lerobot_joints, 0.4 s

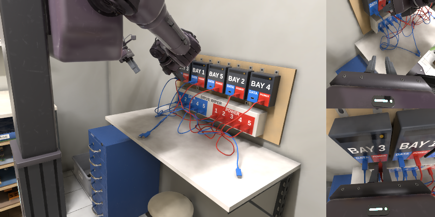R joints 59 -12 -73 59 -33 -72 105, 608 182 218, 71 0 -70, 0 -100 0, 11. L joints 67 98 -84 115 -39 14 65, 451 358 239, 44 -44 -79, -70 -71 0, 26. Torso joints 860. Base. Camera -198 -737 453, 58 75 -31, 80 -59 5
{"right_j1.pos": 59.0, "right_j2.pos": -11.9, "right_j3.pos": -73.3, "right_j4.pos": 59.5, "right_j5.pos": -32.7, "right_j6.pos": -71.9, "right_j7.pos": 105.0, "right_grip.pos": 10, "left_j1.pos": 67.0, "left_j2.pos": 97.9, "left_j3.pos": -84.0, "left_j4.pos": 114.8, "left_j5.pos": -39.3, "left_j6.pos": 13.5, "left_j7.pos": 64.6, "left_grip.pos": 24, "t1.pos": 859.9, "forward.pos": 0.0, "left.pos": 0.0, "turn_left.pos": 0.0}

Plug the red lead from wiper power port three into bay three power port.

{"right_j1.pos": 60.6, "right_j2.pos": -13.5, "right_j3.pos": -73.6, "right_j4.pos": 54.3, "right_j5.pos": -31.0, "right_j6.pos": -68.4, "right_j7.pos": 103.1, "right_grip.pos": 0, "left_j1.pos": 67.0, "left_j2.pos": 97.5, "left_j3.pos": -84.0, "left_j4.pos": 114.3, "left_j5.pos": -39.4, "left_j6.pos": 13.6, "left_j7.pos": 64.6, "left_grip.pos": 24, "t1.pos": 859.9, "forward.pos": 0.0, "left.pos": 0.0, "turn_left.pos": 0.0}
